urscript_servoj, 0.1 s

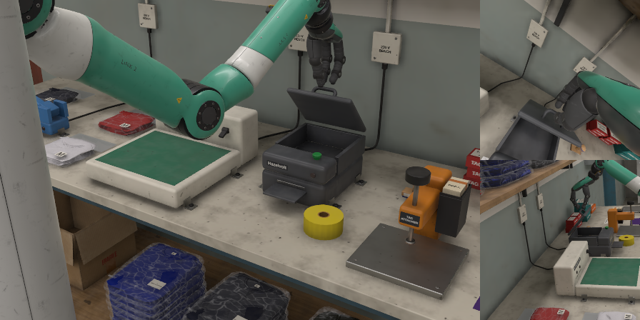R joints 58 46 79 8 -85 -10, 539 -632 280, 4 -3 -100, 71 -71 5, 11, tips 22 44 152, 30 75 155, 5 76 154. Camera -818 -186 729, 89 -15 -43, -18 -98 -2
servoj([1.0087, 0.7974, 1.3716, 0.1450, -1.4859, -0.1827])
rq_move(232)
set_thumb([0.022, 0.044, 0.152])
set_index([0.030, 0.075, 0.155])
set_middle([0.005, 0.076, 0.154])

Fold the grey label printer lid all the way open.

servoj([1.0300, 0.6808, 1.5861, 0.1793, -1.4734, -0.1856])
rq_move(168)
set_thumb([0.022, 0.025, 0.153])
set_index([0.030, 0.092, 0.155])
set_middle([0.005, 0.090, 0.154])
